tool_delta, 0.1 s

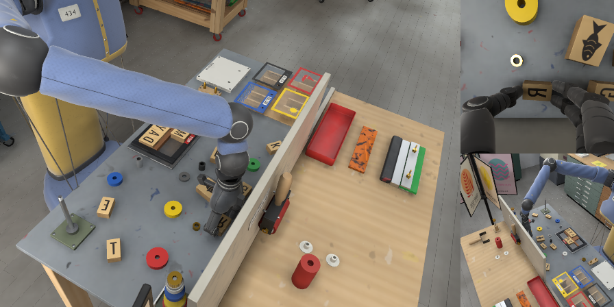R 73 906 572, 0 100 0, 52 0 86, 52, tips 0 -38 177, 15 37 178, -15 37 178. Base. Camera 938, 8 73 68, 99 -11 0

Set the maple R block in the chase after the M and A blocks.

R501501488500499500485t500508498i500493499m500494499 B500500500
